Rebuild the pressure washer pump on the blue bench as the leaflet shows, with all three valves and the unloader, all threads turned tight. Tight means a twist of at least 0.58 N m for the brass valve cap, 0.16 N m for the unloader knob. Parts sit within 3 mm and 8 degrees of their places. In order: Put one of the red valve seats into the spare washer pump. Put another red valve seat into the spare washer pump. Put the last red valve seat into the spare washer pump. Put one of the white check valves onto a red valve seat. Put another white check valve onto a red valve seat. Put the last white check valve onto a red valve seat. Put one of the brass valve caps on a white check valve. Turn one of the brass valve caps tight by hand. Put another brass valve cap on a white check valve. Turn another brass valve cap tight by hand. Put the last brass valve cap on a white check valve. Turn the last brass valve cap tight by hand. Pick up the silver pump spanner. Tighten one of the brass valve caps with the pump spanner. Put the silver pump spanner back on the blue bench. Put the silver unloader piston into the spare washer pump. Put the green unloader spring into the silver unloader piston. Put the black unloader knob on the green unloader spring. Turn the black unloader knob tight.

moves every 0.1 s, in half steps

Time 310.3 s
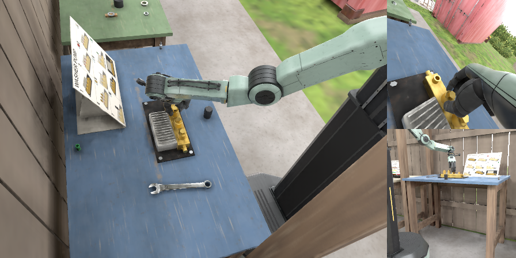C553 R505717439499600501568500573025t519534649i531578650m508577650r486552567e570638402

R498500501500496500500t503511497m500496499
R499500503499494498500t501505499i500497500m500498500
R499500503499492498500t500499500i500501500m500500499
R499500503500488500500m500501500
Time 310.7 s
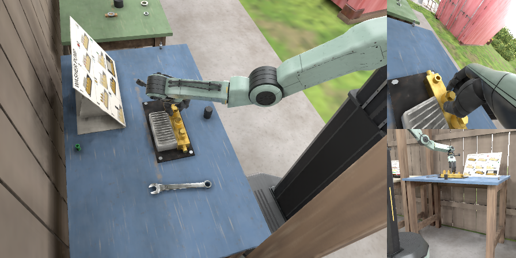C553 R505717439500600500565500576026t519532649i531578650m508577650r486552567e571639402

R498500501500468500500
R500500500500448500500t500499500i500501500m500501500
R502500499500440500500i500502500m500502500
R502500499501432502500t500495500i500505500m500506500r500499502
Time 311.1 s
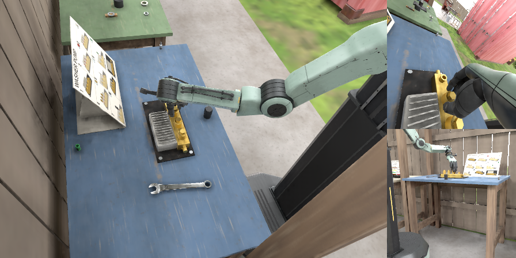C553 R505717439500600500530500595031t519531649i531580650m508580650r486552567e582649399

R500502500501424502500i500504500r500498506
R503502501500422500500t501498500r501497508
R503500501500424500500i500501500m500501500r501498508
R500502500499428503500r501499506
